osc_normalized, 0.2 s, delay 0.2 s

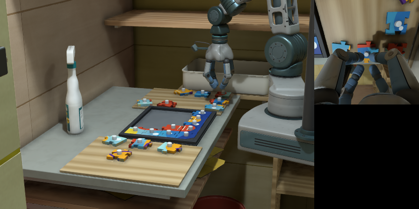R 411 -199 86, 0 0 -100, -50 -87 1, 23, tips 0 -21 157, 21 0 157, 0 22 157, -21 0 157. Base. Camera -466 1528 614, 53 -79 -30, -83 -55 -2

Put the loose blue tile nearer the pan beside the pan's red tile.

[-0.008, 0.002, -0.112, 0.000, 0.000, 0.000, 0.70, 0.000, 0.000, 0.000, 0.000, 0.000, 0.000, 0.000, 0.000, 0.000, 0.000, 0.000, 0.000, 0.000, 0.000, 0.000]
